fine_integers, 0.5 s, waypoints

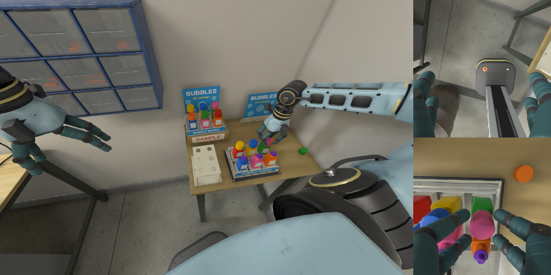R 340 -446 122, 0 -1 -100, -26 -96 1, 27, tips 19 -22 131, 19 22 131, -19 22 131, -19 -22 131. L 422 153 316, 0 0 -100, 0 -100 0, 112, tips 19 66 131, 19 -66 131, -19 -66 131, -19 66 131. Base. Camera 122 -37 577, 58 -30 -76, -46 -89 0
33964,-44645,12225,31077,-4190,-33,2745,1883,-2195,13146,1857,2170,13099,-1857,2172,13107,-1857,-2164,13097,42250,15280,31591,-31398,-4,34,11170,1857,6610,13105,1857,-6606,13105,-1857,-6606,13105,-1857,6613,13102,0,0,0

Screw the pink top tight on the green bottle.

33969,-44604,12174,27714,14838,15,2745,1817,-2259,13086,1857,2224,13154,-1857,2213,13165,-1857,-2272,13079,42279,15361,31568,-31406,-5,18,11170,1857,6610,13105,1857,-6606,13105,-1857,-6606,13105,-1857,6613,13102,-34,12,-7
